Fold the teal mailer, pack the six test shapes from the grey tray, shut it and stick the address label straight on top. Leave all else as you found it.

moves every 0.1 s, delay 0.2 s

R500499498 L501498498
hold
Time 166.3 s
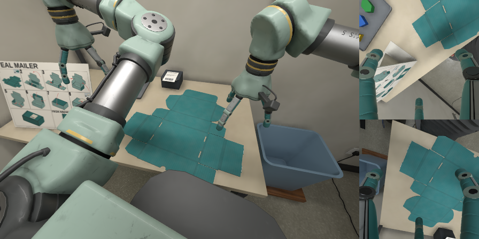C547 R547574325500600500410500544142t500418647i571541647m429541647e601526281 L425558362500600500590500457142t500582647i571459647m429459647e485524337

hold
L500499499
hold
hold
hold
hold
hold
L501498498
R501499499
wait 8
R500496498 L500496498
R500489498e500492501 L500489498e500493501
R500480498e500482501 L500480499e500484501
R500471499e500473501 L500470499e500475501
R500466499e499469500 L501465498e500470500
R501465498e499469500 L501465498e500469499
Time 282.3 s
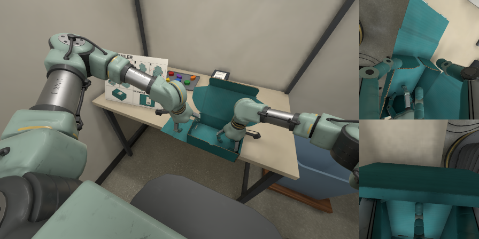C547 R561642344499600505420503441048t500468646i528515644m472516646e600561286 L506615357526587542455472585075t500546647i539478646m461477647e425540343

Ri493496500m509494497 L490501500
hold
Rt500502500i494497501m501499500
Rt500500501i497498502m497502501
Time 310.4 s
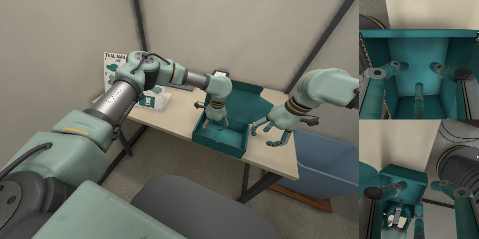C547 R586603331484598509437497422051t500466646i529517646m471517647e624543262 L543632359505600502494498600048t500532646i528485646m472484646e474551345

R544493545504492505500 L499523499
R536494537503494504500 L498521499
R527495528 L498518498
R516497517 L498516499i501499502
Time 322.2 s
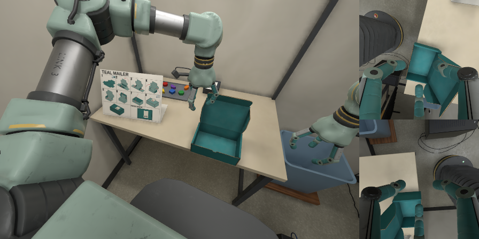C547 R611602309500600500417500444060t500462647i533519647m467519647e633535243 L520585354500600499459500591060t500538646i533481647m468481646e451513339

B505560436
B506565431
B507568427
B507570425
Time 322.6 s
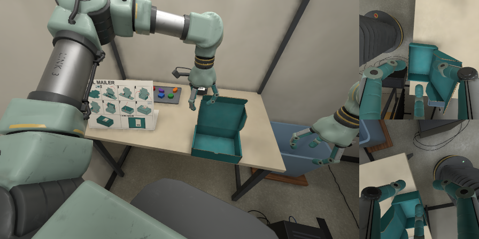C547 R611602309500600500417500444060t500462647i533519647m467519647e633535243 L520585354500600500459500591060t500538646i533481647m468481646e452513339

B507572423
B507573422
B508572423
B507570424
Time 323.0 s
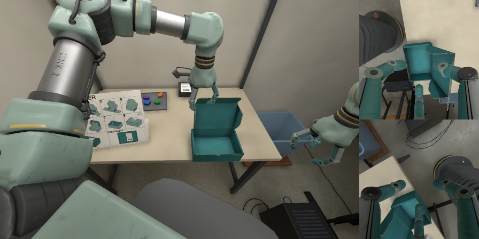C547 R612602309500600500417500444060t500462647i533519647m467519647e634536243 L521585354500600499459500591060t500538646i533481647m468481646e453513339

B507568427
B506565431
B506560436
B505555441
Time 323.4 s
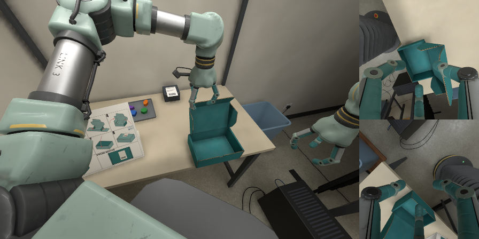C547 R612602309500600500417500444060t500462647i533519647m467519647e634536242 L521585354500600499459500591060t500538646i533481647m468481646e453512339

B504549448
B503542456
B502534464
B501526472
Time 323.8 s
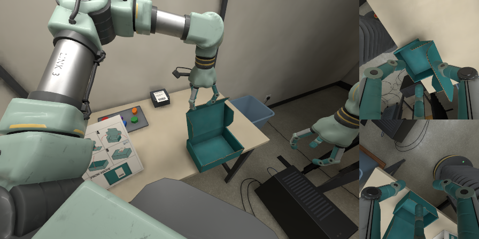C547 R612602309500600500417500444060t500462647i533519647m467519647e635535242 L521585354500600499459501591060t500538646i533481647m468481646e454512338

B501518480
B501509489
hold
hold
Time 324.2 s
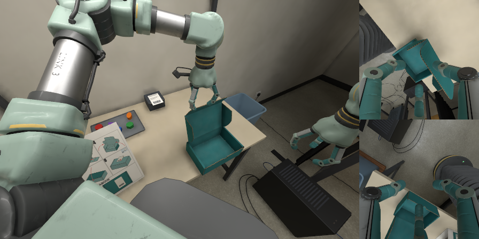C547 R612602309500600500417500444060t500462647i533519647m467519647e635535242 L521585353500600499459501591060t500538646i533481647m468481646e454512338

hold
hold
hold
L494499500t500501500i501499500m499499500
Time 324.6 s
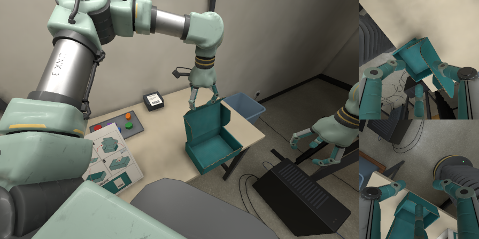C547 R611602309500600500417500444060t500462647i533519647m467519647e633535242 L520585354500600500459500591060t500538646i533481647m468481646e452512339

L477500504500497500500t500508500i507496500m493496500
L456501509501494500500
L439503513502488500500i505497500
L431504514503483501500
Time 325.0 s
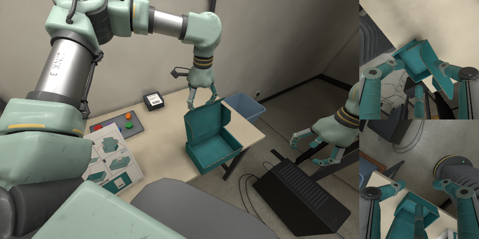C547 R611602309500600500417500444060t500462647i533519647m467519647e634535242 L515585355500600500457500590071t500544646i537479647m463479646e447513339

L430507514503480501500
L431511514503478501500e448507489
L433513514504478501500e449512488
L434514514504478501500e448521488
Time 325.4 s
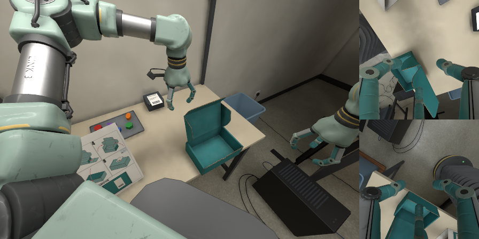C547 R611602309500600500417500444060t500462647i533519647m467519647e634535242 L494587360499600503440497580075t500546646i539478647m461478646e428515336

L434514514504478500500
L433515514504478500500e449532485
L432515514504478500500e451532482
L432515514504478500500
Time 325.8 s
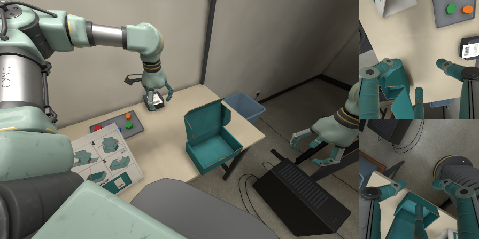C547 R611602309500600500417500444060t500462647i533519647m467519647e634536242 L472592366498600507422494562075t500546646i539478647m461478646e410522331

L433515514504478500500
L434515514504478500500e461532477
L435518513505478499500e466530477
L436522513505478499500e469530477
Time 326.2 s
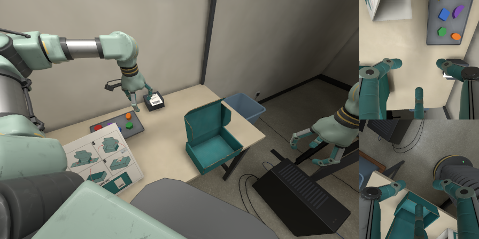C547 R612602309500600500417500444060t500462647i533519647m467519647e634536242 L450598371497599510409493541075t500546646i539478647m461478646e395532324

L440530512505478499500
L445538511505478499500
L452546509505478498500
L457551508505478498500
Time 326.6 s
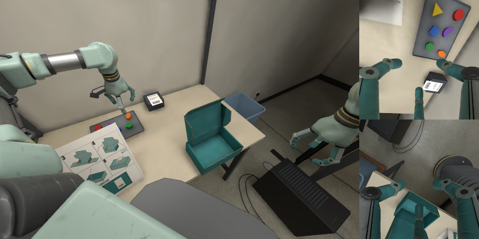C547 R612602309500600500417500444060t500462647i533519647m467519647e634536242 L431607376495599514402493516075t500546646i539477647m461478646e385542316

L462555507505478498500
L465557506505479498500
L468557505504485498500
L471554505503491499500
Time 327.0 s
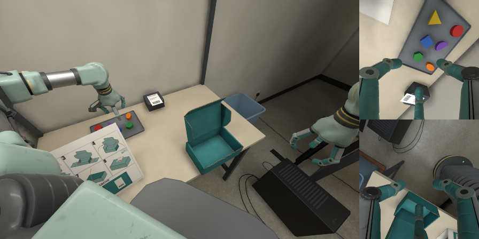C547 R612602309500600500417500444060t500462647i533519647m467519647e634536242 L417625379494598517401495491075t500546646i539477647m461478646e382548313

L476545504
L482534503e506512506
L489519501
hold
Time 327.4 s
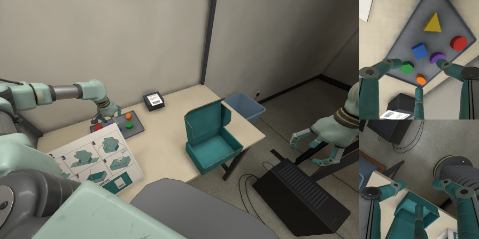C547 R612602309500600500417500444060t500462647i533519647m467519647e635536242 L409641381493598519401496483075t500546646i539477647m461478646e383552314

L499500499
hold
hold
hold
hold
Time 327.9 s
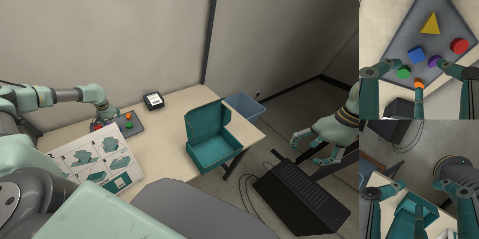C547 R612602309500600500417500444060t500462647i533519647m467519647e634535242 L407643382493598519401496483075t500546646i539477647m461478646e383553314

L502498498
L503498498
hold
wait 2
L499503499500508502500t500498500i498501500m502501500
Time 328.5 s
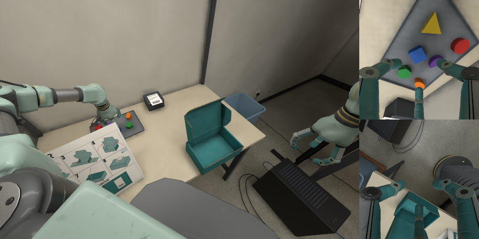C547 R612602309500600500417500444060t500462647i533519647m467519647e634535242 L408643382493598519401496483075t500546646i539477647m461478646e383553314

L498509500499515503500t500495500i496502500m504502500
L497513500498522504500
L497515500498524505500t500495500i496502500m504502500
L498515500498524505500i495503500m504503500
L497516499499524505500i498501500m502501500
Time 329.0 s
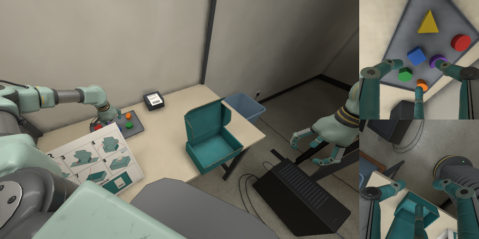C547 R612602309500600500417500444060t500462647i533519647m467519647e634535242 L407647382493598519400493500067t500541646i536479647m464479646e384554316

L498518499499522504500t500496499i495503499m505503499
L497522499499519504500t500499500i501500500m500500501
L499527499499513503500t500501500i501500500m499499500
L500528499
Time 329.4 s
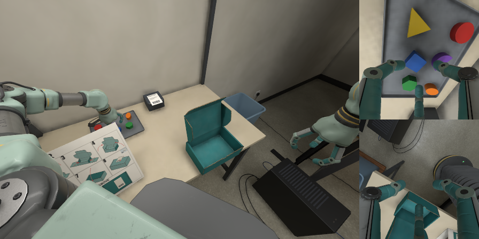C547 R612602309500600500417500444060t500462647i533519647m467519647e634535242 L406653382493598519404488526058t500537646i532482646m468482646e386556317

L500521499i501499500
hold
hold
Lt500496500i497501501m504502500
